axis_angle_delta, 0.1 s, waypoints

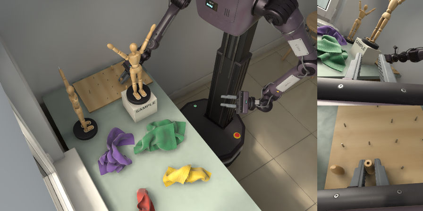R 377 -417 770, 74 -19 -64, -25 -97 0, 16. L 193 151 911, 64 -76 12, -72 -54 43, 30. Base. Camera 1091 573 2207, -41 -40 -82, -68 73 -2

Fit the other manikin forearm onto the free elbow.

right position: 0.0 0.0 0.0; rotation: -0.05 0.27 0.96 0.1; gripper: 0.8
left position: 0.0 -0.1 0.0
base: 0.0 0.0 0.0
